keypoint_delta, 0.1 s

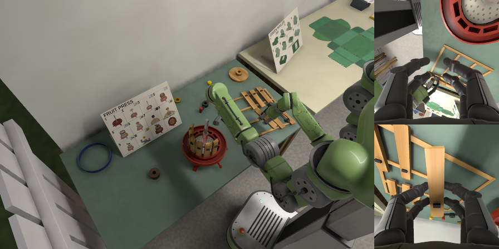R 438 1149 832, -19 93 31, -67 11 -73, 25, tips 19 -21 146, 18 20 146, -18 21 146, -18 -20 146. L 232 1028 701, 43 90 -1, -64 31 71, 26, tips 19 21 147, 18 -21 146, -18 -21 147, -18 21 146. Base. Camera 1220, 0 83 56, 100 0 0

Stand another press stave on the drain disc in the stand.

R481484469455466535481472553t500514495i500480493m500481494r500520493 L492503535539481522544467522i500500500m500500500r500499500 B500500500
